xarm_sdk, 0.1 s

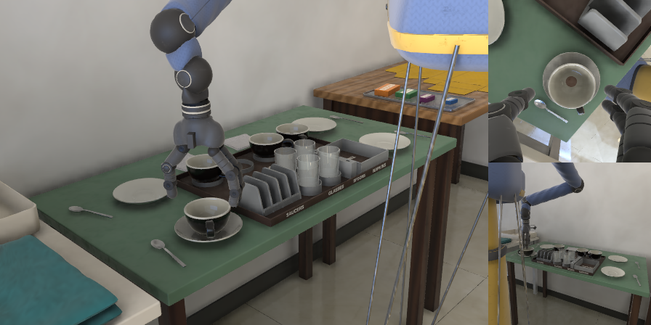R 561 -98 105, 0 -1 -100, -100 0 0, 125, tips 0 -75 177, 15 72 179, -15 73 178. Base. Camera 143 954 618, 27 -89 -37, -96 -27 -5
arm.set_servo_cartesian([560.6, -98.2, 104.5, -180.0, -0.6, -89.8])
arm.set_gripper_position(697)
arm.move_thumb(0.0, -74.7, 176.5)
arm.move_index(15.2, 72.4, 178.5)
arm.move_middle(-15.2, 73.1, 178.3)
base.move(0.0, 0.0, 0.0)

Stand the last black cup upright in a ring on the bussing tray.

arm.set_servo_cartesian([560.2, -99.9, 99.6, -180.0, -0.5, -89.8])
arm.set_gripper_position(690)
arm.move_thumb(0.0, -72.5, 176.6)
arm.move_index(15.2, 71.1, 178.5)
arm.move_middle(-15.2, 71.1, 178.3)
